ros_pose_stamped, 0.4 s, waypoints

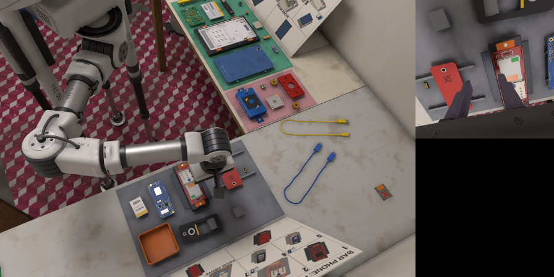R 685 -47 58, -1 1 -100, -44 -90 0, 43. Camera 855 -331 910, -27 40 -88, 76 65 6
pose: {position: {x: 0.6853, y: -0.0465, z: 0.0580}, orientation: {x: -0.975, y: 0.224, z: 0.004, w: 0.004}}
gripper: {position: 0.0434}

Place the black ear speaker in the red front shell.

pose: {position: {x: 0.7335, y: 0.0593, z: 0.0546}, orientation: {x: -0.964, y: 0.265, z: 0.002, w: 0.002}}
gripper: {position: 0.0214}
